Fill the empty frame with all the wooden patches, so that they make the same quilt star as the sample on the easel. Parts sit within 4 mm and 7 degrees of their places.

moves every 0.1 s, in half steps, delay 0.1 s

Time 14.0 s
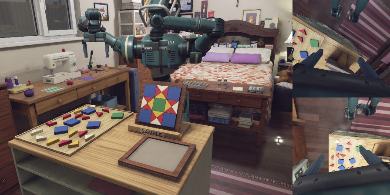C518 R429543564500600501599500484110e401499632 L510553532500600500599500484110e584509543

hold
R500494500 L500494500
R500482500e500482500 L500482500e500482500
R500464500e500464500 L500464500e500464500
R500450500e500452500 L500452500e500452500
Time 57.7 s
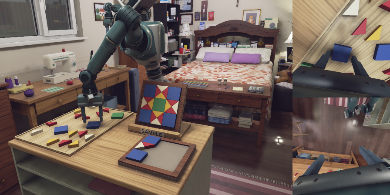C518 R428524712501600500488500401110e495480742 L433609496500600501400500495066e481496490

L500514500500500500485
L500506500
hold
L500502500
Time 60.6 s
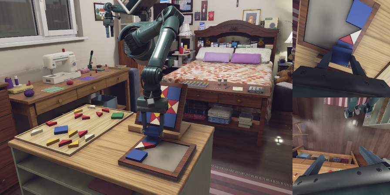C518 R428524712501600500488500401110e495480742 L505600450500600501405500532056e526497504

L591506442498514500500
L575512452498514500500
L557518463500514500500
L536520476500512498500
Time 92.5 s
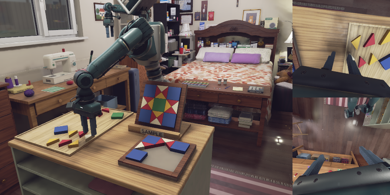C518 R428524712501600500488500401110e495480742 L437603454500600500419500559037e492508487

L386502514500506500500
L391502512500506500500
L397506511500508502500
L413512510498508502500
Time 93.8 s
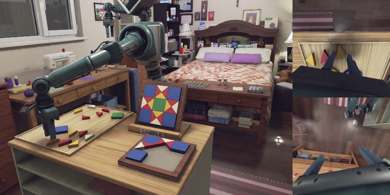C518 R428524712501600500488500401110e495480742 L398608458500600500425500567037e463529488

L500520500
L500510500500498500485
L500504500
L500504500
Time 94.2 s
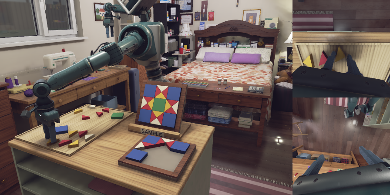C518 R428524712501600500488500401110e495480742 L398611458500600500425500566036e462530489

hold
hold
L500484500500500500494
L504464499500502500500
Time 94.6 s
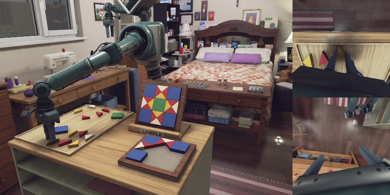C518 R428524712501600500488500401110e495480742 L398612458500600500424500566027e462530489

L523448496500512500500
L548448494500526498500
L577460486500532500500
L598478484502532500500e579444491
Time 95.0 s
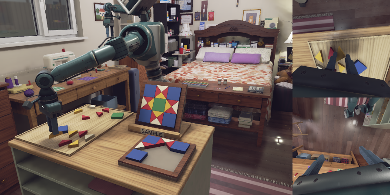C518 R428524712501600500488500401110e495480742 L405602457500600500433500574027e468524487

L608490483502532500500e582448497
L608498483502532500500e577456502
L608500483500532498500
L608500483500532498500
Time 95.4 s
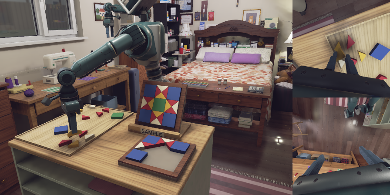C518 R428524712501600500488500401110e495480742 L427600454500600500452500588027e485513486

L610500482500532500500
L608500481500532500500
L608500483500532500500e566482519
L606500485502532500500
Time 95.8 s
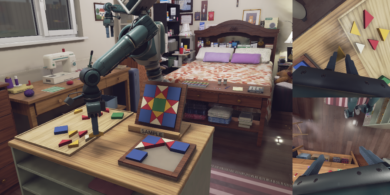C518 R428524712501600500488500401110e495480742 L447600450500600500471500596027e498505489

L608500483502532500500
L608500481500532498500
L608500481500532498500
L608500483500532500500e559506526
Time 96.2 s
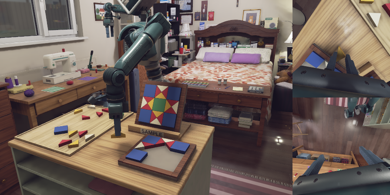C518 R428524712501600500488500401110e495480742 L472600446500600500496500600027e511503493

L608500483500532500500e560514528
L606500483500532500500
L604502483500532500500
L600506484500532500500
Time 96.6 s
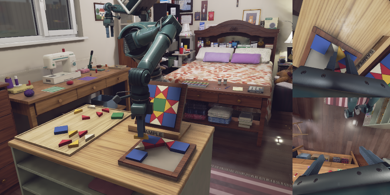C518 R428524712501600500488500401110e495481742 L492600443500600500516500599027e523506499

L585512488500532500500
L564516490500532500500
L540520492500526498500
L521520495500518498500
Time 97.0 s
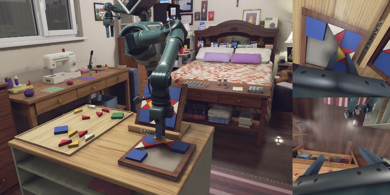C518 R428524712501600500488500401110e495480742 L511602440500600501541500591027e530510503

L506514499498510500500
hold
hold
hold
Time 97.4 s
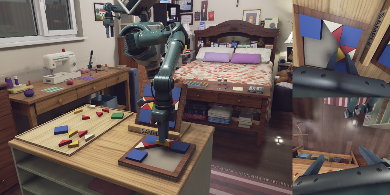C518 R428524712501600500488500401110e495480742 L512605440500600500546500589027e531513503

L502502498
L502508498
L500516498
L500518500
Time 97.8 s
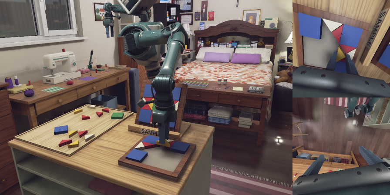C518 R428524712501600500488500401110e495480742 L512606439500600500546500589027e530513503

L500514500
hold
L500504502
hold
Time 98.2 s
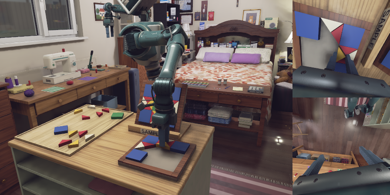C518 R428524712501600500488500401110e495480742 L512608439500600500546500589027e530515502

hold
L500500500502500500510
L500500500502500500506
L500500500500500500500
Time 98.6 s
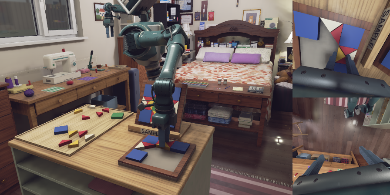C518 R428524712501600500488500401110e495480742 L512609440500600501546500589034e530515502

hold
hold
hold
L495482503
L488466512500500500504
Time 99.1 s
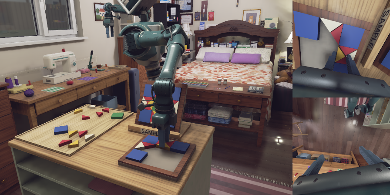C518 R428524712501600500488500401110e495480742 L512609440500600500546500589033e530515502

L468462533500506500500
L447470552500512500500e496438512
L430482570500516500500e477422504
L422494580500516500500e469428501
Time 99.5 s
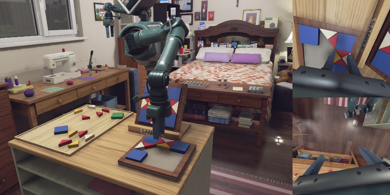C518 R428524712501600500488500401110e495480742 L508603444500600500549500587037e531506504

L419500586500514500500
L417500586502514500500
L419500584502516500500
L417500584500516500500
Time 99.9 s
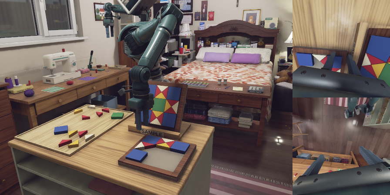C518 R428524712501600500488500401110e495480742 L492601461500600500558500582037e524493504

L419500584500514500500e461476490
L417500586502514500500
L417500584502516502500
L417500584500516502500
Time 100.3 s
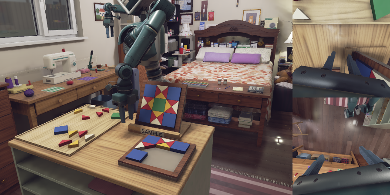C518 R428524712501600500488500401110e495481742 L475601479501600500566500575037e515488502

L417500586500516500500e452510474
L417500586500514500500e454524470
L417500584500514500500e451536466
L420500582500514500500
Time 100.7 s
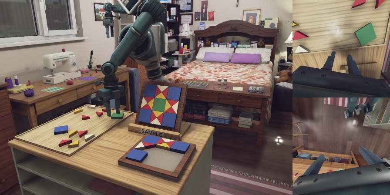C518 R428524712501600500488500401110e495481742 L458601497501600500575500567037e505489497

L417500584500516500500
L417502584500516502500
L417500586502516502500
L417500586502514500500
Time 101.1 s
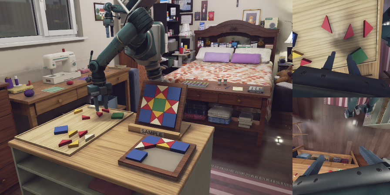C518 R428524712501600500488500401110e495480742 L441601514501600500581500558037e492500489

L417500584500514500500
L419500584500516500500
L419500584500516500500
L419500584500516500500
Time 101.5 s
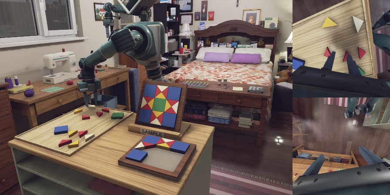C518 R428524712501600500488500401110e495480742 L422601534500600500588500548037e473519486

L419500584500516502500
L424500579500514502500e405570545
L434500568500514500500
L447500554500514500500
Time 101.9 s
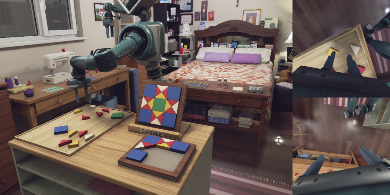C518 R428524712501600500488500401110e495480742 L405601551500600500593500538037e453538493

L465502539502512500500
L478500525500510502500
L488500512500506502500
hold
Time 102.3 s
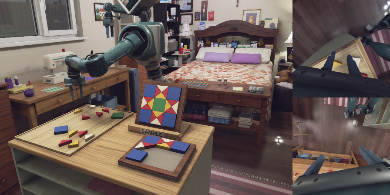C518 R428524712501600500488500401110e495480742 L397601560500600500596500529037e442544500

hold
hold
B496502504
B485506514
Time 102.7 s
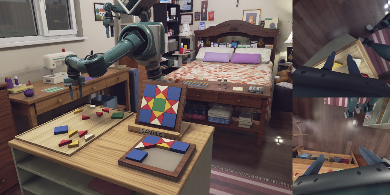C518 R428524712501600500488500401110e495481742 L396601561500600500596500529037e442544500

B470512527
B457518537
B450520543
B452519542
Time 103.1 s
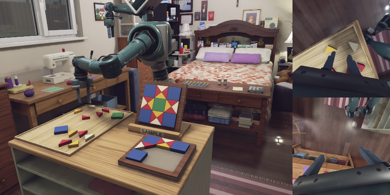C518 R433524698501600500496500400110e496481736 L414601545500600500593500537037e460544491

B461516535
B475511523
hold
hold
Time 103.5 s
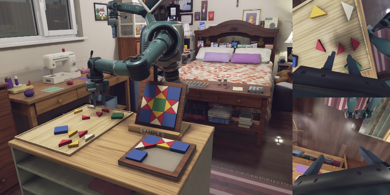C518 R441523684500600501505501400110e500480726 L435601530499600500589500545037e489544479

hold
hold
hold
hold
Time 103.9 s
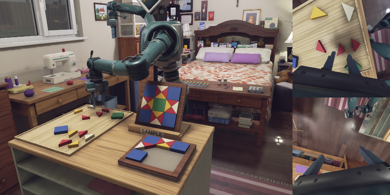C518 R439524685501600500505500400110e500481726 L434601531500600500590500545037e489544479

hold
hold
hold
L500518498
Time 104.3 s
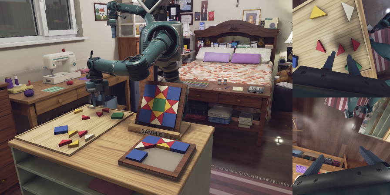C518 R439524685501600500505500400110e500481726 L434601530500600500590500545037e489544479

L500534498
L502536498
L500526498
L500514498
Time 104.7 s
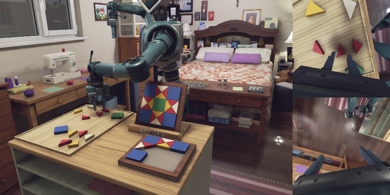C518 R439524684501600500505500400110e500481726 L434607530500600500590500545037e490545479

L500506500
hold
hold
L500512502500498500500
L499522504
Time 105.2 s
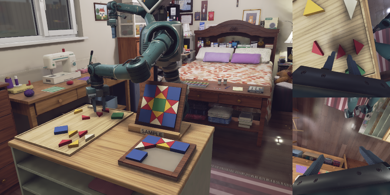C518 R439524685501600500505500400110e500481726 L434608530500600500590500545037e490546479

L501520504500498500500
L500510502500498500485
L500504500
L500504500
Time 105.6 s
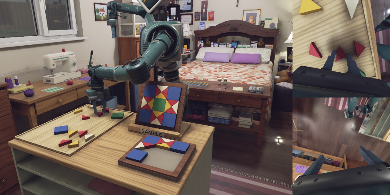C518 R439524684501600500505500400110e500481726 L434611531500600500589500546036e490548480

hold
hold
L500502500500500500494
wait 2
L500482500
L503462496
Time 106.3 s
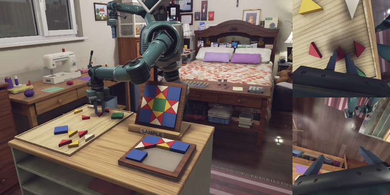C518 R439524685501600500505500400110e500481726 L434612531500600500589500546027e489548480

L514448476500494500500
L530448450500488500500
L545462424500484500500
L556480408500484500500
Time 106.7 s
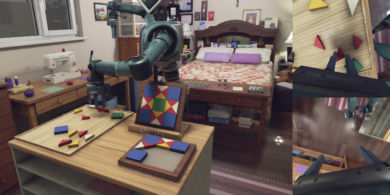C518 R439524685501600500505500400110e500481726 L436604527500600500587500548027e494542476

L563494401500484498500
L563498399500482500500
L561500399500482500500
L561500399500484500500
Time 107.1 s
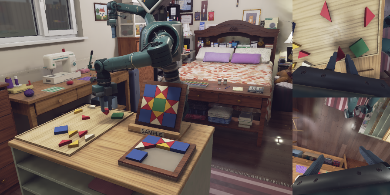C518 R439524684501600500505500400110e500481726 L449600506500600500580500560027e514528470

L561500399500484498500
L561500399500484500500
L561500399500484500500e554446515
L561500399500484500500e548456516
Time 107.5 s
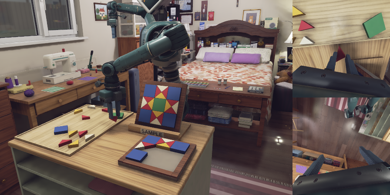C518 R439524685501600500505500400110e500481726 L462600485500600500573500569027e529512471

L561500399500482500500e544468515
L561500401498482500500e534474514
L561500401498484500500
L561500401500484500500
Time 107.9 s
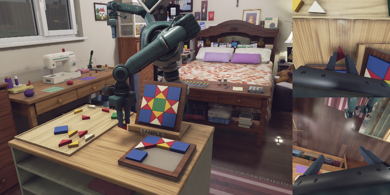C518 R439524685501600500505500400110e500480726 L473600466500600500565500576027e538505474

L559502402500484500500
L556504408500484500500
L549508421500484500500
L539514437498484500500
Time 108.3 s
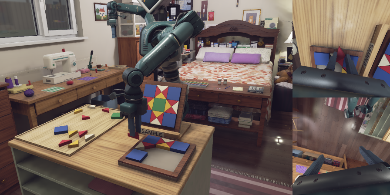C518 R439524685501600500505500400110e500480726 L486600446500600500555500583027e541503475

L525520460498486498500
L511520480500490498500
L506512491
hold
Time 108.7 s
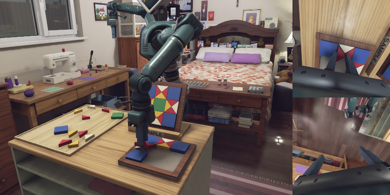C518 R439524684501600500505500400110e500480726 L493603434500600500546500589027e539506474

hold
hold
hold
L500506500
L498512502
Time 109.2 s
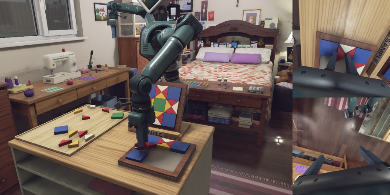C518 R439524684501600500505500400110e500480726 L493604433500600500545500589027e539506474

L498520502
L500522500
L498516500
L496506499
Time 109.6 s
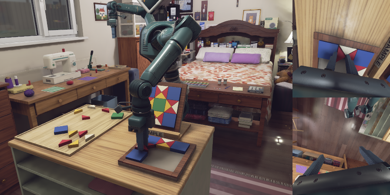C518 R439524684501600500505500400110e500480726 L493608434500600500545500589027e537507474

L496502499
hold
L500502500
L500500500500498502510
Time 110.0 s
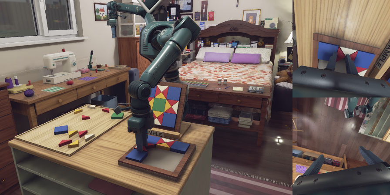C518 R439524685501600500505500400110e500480726 L492609434500600500545500589027e537508473

L500500500500500502506
L500500500500500500500
hold
hold
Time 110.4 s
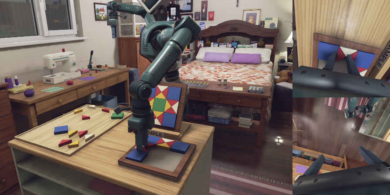C518 R439524685501600500505500400110e500480726 L492609434500600500545500589033e537508473

hold
L495484503500498500500
L485470508500494500533
L462468520500488500500
L438478534500484500500e490508496
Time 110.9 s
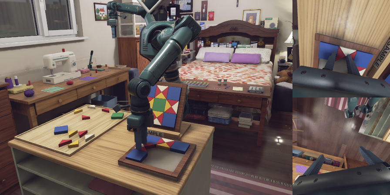C518 R439524684501600500505500400110e500480726 L491607434500600500544500590033e537507474

L418490545500482500500
L409496548500480500500
L407498549500480500500
L404498551500480500500
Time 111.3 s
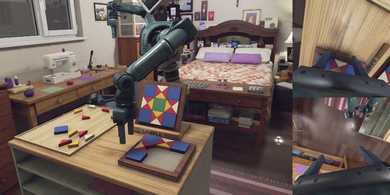C518 R439524684501600500505500400110e500481726 L475603443500600500531500595066e533510472

L404500553500480500500
L406502551500480500500
L407500549500480500500
L406500551500480500500
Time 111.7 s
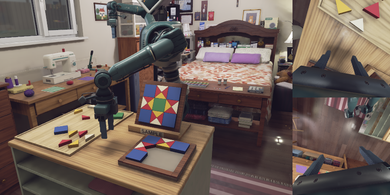C518 R439524685501600500505500400110e500481726 L458603452500600500519500598066e523519470

L404500551500482502500
L406500551500482502500
L404500551500480500500e416550517
L404500551500480500500e415542523
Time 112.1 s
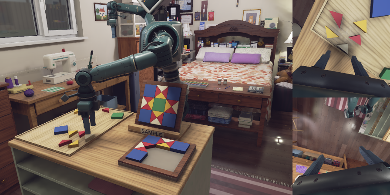C518 R439524684501600500505500400110e500481726 L436603464500600500504500600066e510531471

L404500551500480500500e410538530
L406500551500480500500e413532536
L408502552500482500500
L415506547498482502500
